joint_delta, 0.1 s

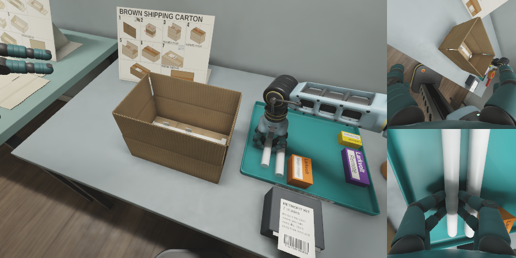R joints 86 48 -103 95 -97 84 -19, 476 -260 23, -7 -16 -98, -37 -91 17, 18, tips 19 -16 131, 19 18 131, -19 18 131, -19 -16 131. L joints 126 97 -89 123 -59 90 -32, 372 301 330, 33 -47 -82, 28 -78 56, 112, tips 19 87 118, 19 -86 119, -19 -88 118, -19 88 118. Torso joints 614. Base. Head 0 52. Camera 128 1 547, 62 0 -79, 0 -100 0

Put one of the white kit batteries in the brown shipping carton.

R513504507510509516502484t500522488i500467481m500466480r500533480 L500501500500500500500500t500501500i500498500m500500500r500500500 B500500500
